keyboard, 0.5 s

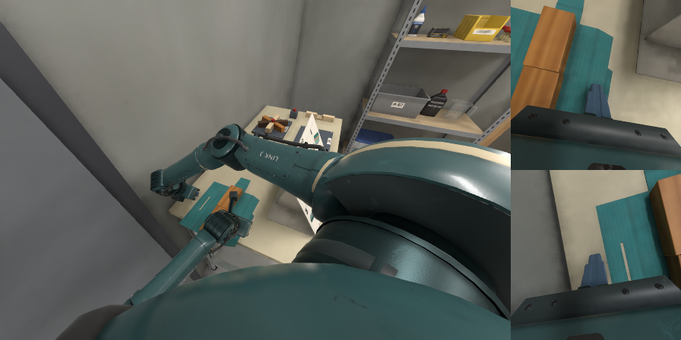R -256 578 453, 17 87 46, 91 4 -41, 0. L -51 577 325, 21 81 54, 91 4 -40, 0. Base. Head -42 44. Camera 604, 0 70 72, 100 0 0

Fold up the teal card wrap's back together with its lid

R> d1 f14 L> d2 f16
